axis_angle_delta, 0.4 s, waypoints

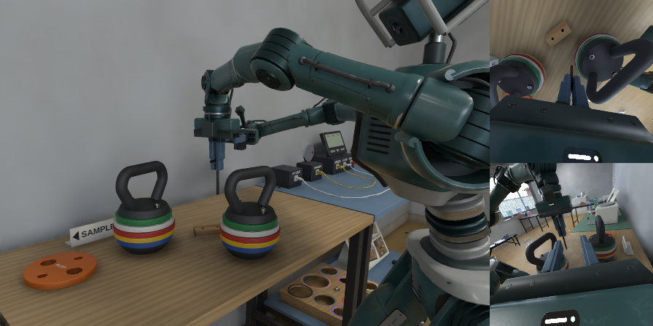R 476 -326 264, 25 97 -1, 97 -25 0, 34. L 476 -142 222, -2 1 -100, -93 36 3, 6. Base. Camera 304 751 412, 11 -97 -20, -99 -12 3

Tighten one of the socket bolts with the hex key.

right position: 0.0 0.0 0.0
left position: -0.1 -0.2 -0.3; rotation: 0.02 -0.02 1.00 5.6; gripper: 0.0
